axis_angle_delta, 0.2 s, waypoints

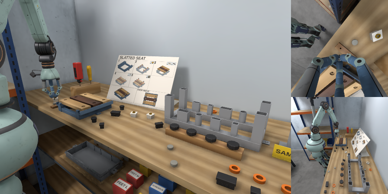R 298 256 76, 0 0 -100, 98 18 0, 4, tips 0 -10 146, 8 5 146, -9 5 147. Base. Camera -114 -726 354, 74 60 -30, 62 -78 -2

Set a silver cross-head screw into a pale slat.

position: 0.4 -3.2 2.9; rotation: -0.59 0.78 -0.18 0.2; gripper: 0.0; thumb: 0.0 0.8 -0.4; index: -1.1 -0.6 -0.6; middle: 1.0 -0.6 -0.6
base: 0.0 0.0 0.0
